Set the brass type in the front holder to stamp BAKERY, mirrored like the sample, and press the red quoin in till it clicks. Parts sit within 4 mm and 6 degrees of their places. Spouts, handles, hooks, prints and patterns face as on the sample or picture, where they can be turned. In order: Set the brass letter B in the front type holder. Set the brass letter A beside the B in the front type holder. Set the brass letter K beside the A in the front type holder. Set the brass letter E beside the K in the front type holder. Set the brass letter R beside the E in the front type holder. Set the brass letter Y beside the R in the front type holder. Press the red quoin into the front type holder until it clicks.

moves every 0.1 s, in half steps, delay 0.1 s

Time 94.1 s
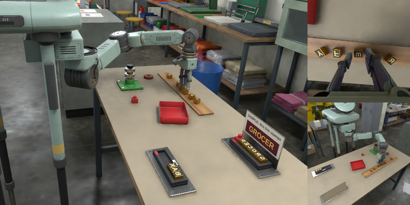C525 R549633605500600500460500591037e462588626

R502516499
R500512500
R498510501
hold
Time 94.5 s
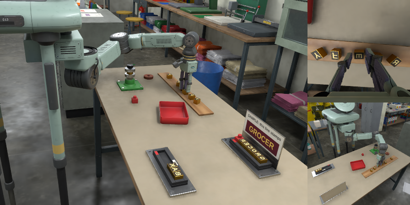C525 R549637604500600500460500592037e462590627

hold
hold
R502500499500500500482
hold
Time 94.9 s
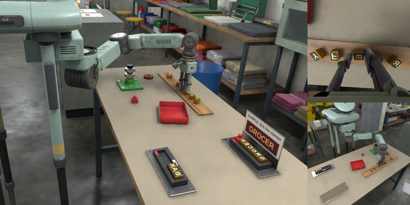C525 R549637604500600500460500592035e462590627

R500500500
hold
hold
hold
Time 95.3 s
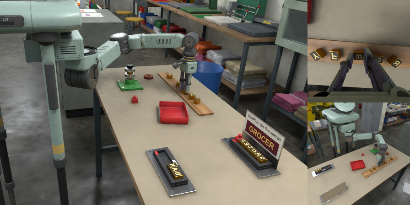C525 R549637604500600500460500592028e462590627

R500492500
R500480500
R498464494502498499500
R497450482502494499500
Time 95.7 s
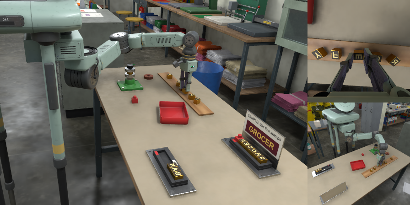C525 R549635604500600500460500592028e462589626

R492452457500488500500e503454489
R486468423500480500500e504444484
R481482399500476500500e510458485
R480492395498474501500e516472485
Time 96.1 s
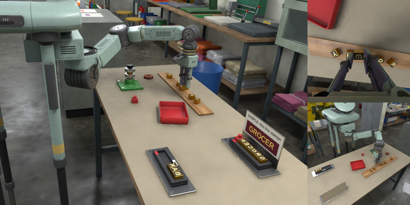C525 R547626592501600501450499586028e463580624

R480498395498472501500e525484485
R480500393498472501500e533496484
R481500391498474501500
R481500389498472501500
